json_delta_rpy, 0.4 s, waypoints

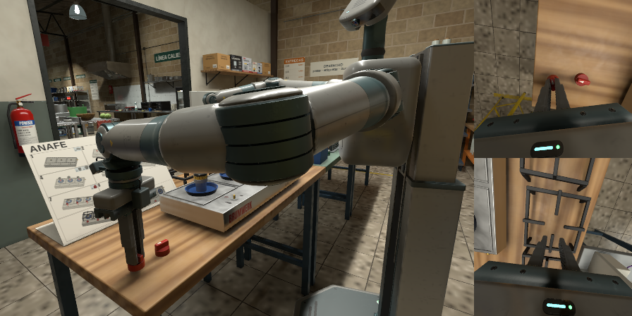R 727 -249 111, 1 0 -100, 98 -22 1, 31. L 556 530 43, 0 0 -100, 3 -100 0, 11. Base. Camera 166 920 375, 34 -91 -23, -94 -34 -3

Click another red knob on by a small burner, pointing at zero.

{"right": {"position": {"x": -0.4, "y": -0.3, "z": 0.2}, "rotation": {"roll": 0.1, "pitch": 0.0, "yaw": 0.0}}, "left": {"position": {"x": -53.2, "y": -139.4, "z": 74.8}, "rotation": {"roll": 0.0, "pitch": 0.3, "yaw": -7.4}, "grip": 0.00}, "base": {"forward": -0.1, "left": 0.1, "turn_left": 0.0}}
